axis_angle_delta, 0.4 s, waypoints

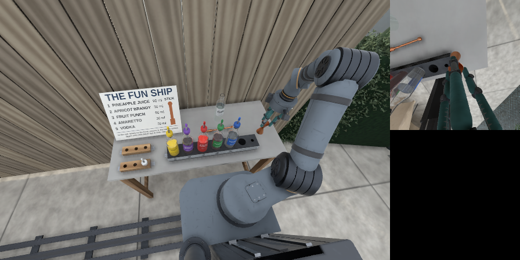R 430 -302 164, 2 7 -100, 46 -89 -5, 39. Camera 10 158 840, 54 -8 -84, -15 -99 0

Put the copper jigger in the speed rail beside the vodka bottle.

position: -4.0 11.5 -0.1; rotation: 0.80 0.60 0.01 0.7; gripper: 2.8
